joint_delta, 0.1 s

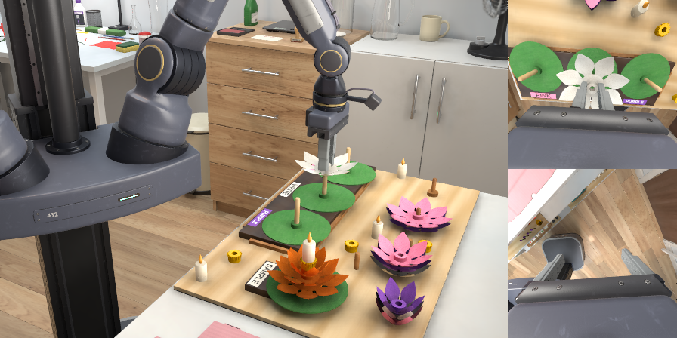R joints 9 9 -10 96 -19 70 -14, 395 -392 283, 0 0 -100, 0 -100 0, 110. L joints 25 14 -31 121 -8 31 -16, 243 464 106, 0 0 -100, 53 -85 0, 20. Torso joints 512. Base. Camera 1106 -193 585, -79 44 -42, 49 87 0

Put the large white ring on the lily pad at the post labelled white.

L509511505502508487493496 B500500500
